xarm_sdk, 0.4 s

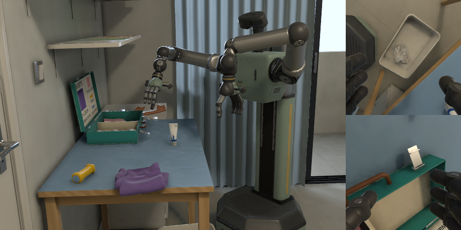R 629 -241 941, 48 27 -84, 58 61 53, 65, tips 0 -42 145, 23 40 147, 0 41 146, -23 40 146. L 499 214 951, 1 0 -100, 100 0 1, 89, tips 0 54 145, 23 -53 147, 0 -52 147, -23 -53 147. Base. Camera 1671 1380 1352, -57 -78 -24, -80 60 -3
right.set_servo_cartesian([629.2, -241.2, 941.3, 147.5, 7.9, 131.3])
right.set_gripper_position(436)
right.move_thumb(0.0, -41.9, 145.2)
right.move_index(23.0, 40.2, 146.7)
right.move_middle(0.0, 40.6, 146.3)
right.move_ring(-23.0, 40.1, 146.4)
left.set_servo_cartesian([498.6, 213.6, 950.7, 179.5, -0.1, 89.8])
left.set_gripper_position(600)
left.move_thumb(0.0, 54.3, 145.1)
left.move_index(23.0, -52.9, 146.8)
left.move_middle(0.0, -52.5, 147.1)
left.move_ring(-23.0, -52.8, 147.1)
base.move(0.0, 0.0, 0.0)

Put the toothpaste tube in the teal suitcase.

right.set_servo_cartesian([625.6, -217.1, 940.6, 142.2, -1.9, 122.7])
right.set_gripper_position(446)
right.move_thumb(0.0, -42.3, 145.2)
right.move_index(23.0, 40.9, 146.7)
right.move_middle(0.0, 40.4, 146.4)
right.move_ring(-23.0, 40.8, 146.5)
left.set_servo_cartesian([498.5, 213.6, 950.7, 179.5, 0.0, 89.8])
left.set_gripper_position(603)
left.move_thumb(0.0, 54.2, 144.9)
left.move_index(23.0, -52.2, 146.0)
left.move_middle(0.0, -52.9, 147.0)
left.move_ring(-23.0, -52.5, 147.2)
